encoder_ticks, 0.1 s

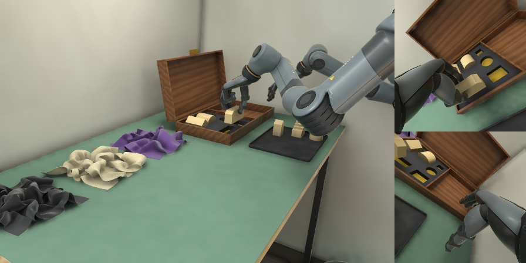R joints -4 19 -16 124 4 -80 22, 498 -224 877, 0 0 -100, 100 0 0, 96, tips 17 -13 122, 29 106 123, 6 107 125, -18 107 121. L joints 29 29 -46 106 11 -82 58, 579 68 890, -1 -1 -100, -100 -1 1, 23, tips 17 -25 123, 25 -64 125, 6 -64 125, -13 -42 56. Torso joints 680. Base. Camera 73 1123 1224, 50 -80 -34, -84 -54 4
2000,2259,1867,3462,2090,1141,2303,96,17,-13,122,29,106,123,6,107,125,-18,107,121,2384,2375,1522,3253,2177,1116,2710,23,17,-25,123,25,-64,125,6,-64,125,-13,-42,56,680,0,0,2048

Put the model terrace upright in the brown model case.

1999,2259,1867,3463,2090,1141,2303,96,17,-13,122,29,106,124,6,107,125,-18,107,121,2401,2367,1523,3195,2181,1153,2698,8,18,-41,119,24,-55,123,6,-57,122,-13,-42,56,680,0,0,2048
